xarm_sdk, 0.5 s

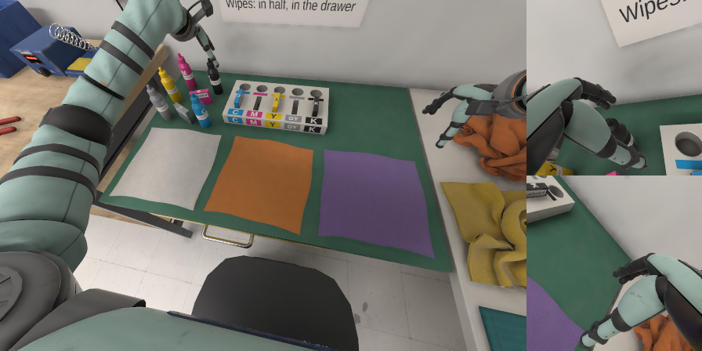R 520 -291 942, 0 0 -100, 100 0 0, 81, tips 13 -8 104, 18 86 105, 3 86 106. L 729 272 943, 17 -33 -93, -89 -46 0, 76, tips 13 5 104, 18 -83 105, 4 -83 105. Base. Head 10 48. Camera 197 13 1240, 45 12 -89, 17 -98 -4
right.set_servo_cartesian([519.5, -290.6, 941.6, -180.0, 0.2, 90.1])
right.set_gripper_position(850)
right.move_thumb(13.2, -7.7, 104.1)
right.move_index(17.8, 86.3, 105.2)
right.move_middle(3.2, 86.1, 105.5)
left.set_servo_cartesian([729.4, 271.6, 942.6, 179.9, -21.6, -62.3])
left.set_gripper_position(797)
left.move_thumb(13.1, 4.7, 104.5)
left.move_index(18.0, -83.5, 105.1)
left.move_middle(3.9, -83.5, 105.2)
base.move(0.0, 0.0, 0.0)
head.move(10.0, 48.1)

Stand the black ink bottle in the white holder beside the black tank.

right.set_servo_cartesian([519.6, -290.6, 941.5, -180.0, 0.3, 90.1])
right.set_gripper_position(848)
right.move_thumb(13.2, -7.7, 104.5)
right.move_index(17.7, 86.4, 105.5)
right.move_middle(3.3, 86.4, 105.5)
left.set_servo_cartesian([750.0, 299.0, 899.6, 180.0, -25.1, -58.0])
left.set_gripper_position(796)
left.move_thumb(13.2, 4.7, 104.5)
left.move_index(17.9, -83.4, 105.1)
left.move_middle(3.9, -83.7, 105.1)
